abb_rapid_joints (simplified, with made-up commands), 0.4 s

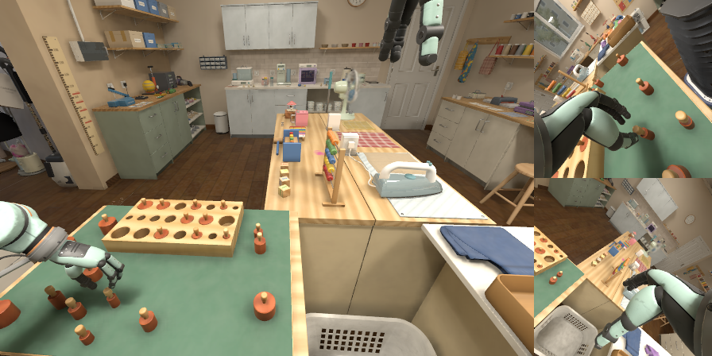R joints 156 58 -94 80 -106 112 -162, 464 -98 508, 0 0 -100, 100 0 0, 81, tips 13 -10 103, 18 89 104, 3 90 105. L joints 11 85 3 101 142 -88 -33, 421 407 92, 0 0 -100, -36 93 0, 24, tips 13 -21 104, 20 -58 105, 5 -58 106. Torso joints 206. Base. Head 7 20. Camera 178 14 512, 86 12 -50, 13 -99 -2
T_ROB_R: MoveAbsJ [155.8,57.5,-94.3,80.4,-105.7,111.7,-162.5], v10, fine, tool0;
T_ROB_R: g_MoveTo 80.6;
T_ROB_R: Set_thumb [12.6,-10.4,103.3];
T_ROB_R: Set_index [17.8,89.0,104.3];
T_ROB_R: Set_middle [3.4,89.6,105.3];
T_ROB_L: MoveAbsJ [11.0,84.9,2.9,100.5,141.7,-87.5,-33.1], v10, fine, tool0;
T_ROB_L: g_MoveTo 24.4;
T_ROB_L: Set_thumb [12.8,-20.9,104.4];
T_ROB_L: Set_index [20.2,-57.7,105.4];
T_ROB_L: Set_middle [5.0,-57.9,105.6];
Set_torso [205.8];
Set_base [0.0,0.0,0.0];
Set_head [7.4,20.3];

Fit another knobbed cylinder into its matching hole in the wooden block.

T_ROB_L: MoveAbsJ [11.0,84.5,2.4,100.3,141.6,-87.8,-33.6], v20, fine, tool0;
T_ROB_L: g_MoveTo 22.5;
T_ROB_L: Set_thumb [12.7,-22.4,104.4];
T_ROB_L: Set_index [20.2,-55.7,105.4];
T_ROB_L: Set_middle [5.0,-55.9,105.6];
Set_base [0.0,-0.2,0.0];
Set_head [7.3,20.3];
